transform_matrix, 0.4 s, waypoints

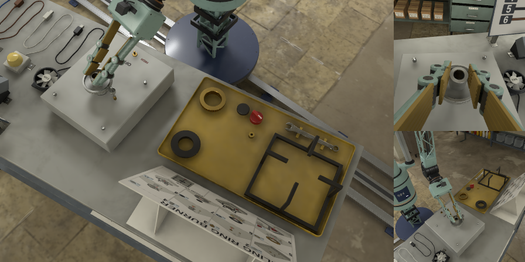R 732 119 948, 78 -13 -61, -16 -99 0, 32. Camera 1026 701 1833, -34 -26 -90, -64 77 2
matrix: 0.599 -0.162 0.785 0.732 -0.095 -0.987 -0.131 0.119 0.795 0.004 -0.606 0.948; gripper: 0.032

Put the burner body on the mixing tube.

matrix: 0.607 -0.162 0.778 0.732 -0.093 -0.987 -0.132 0.119 0.789 0.008 -0.614 0.947; gripper: 0.047
